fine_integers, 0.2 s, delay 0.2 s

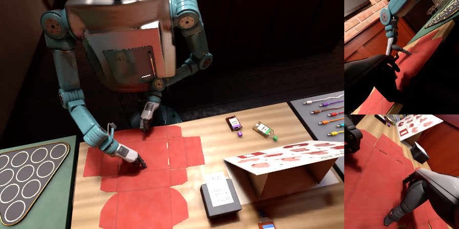R 468 -42 12, 1 1 -100, 46 89 1, 75, tips 16 -16 122, 15 104 124, 6 44 75. L 303 18 16, 39 -14 -91, -86 31 -41, 30, tips 16 -16 107, 16 -78 107, 6 -44 74. Base. Camera 785 153 808, -57 0 -82, 8 100 -6
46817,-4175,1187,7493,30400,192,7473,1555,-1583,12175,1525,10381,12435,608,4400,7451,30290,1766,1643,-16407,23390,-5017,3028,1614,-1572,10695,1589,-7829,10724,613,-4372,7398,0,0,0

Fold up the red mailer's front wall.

46596,-4447,-282,7515,30478,-9,5968,1462,-659,12486,1544,10852,12314,593,4374,7528,30726,1614,-366,-16417,23398,-5006,3029,1595,-1602,10661,1571,-7839,10726,613,-4363,7334,4,-3,-1
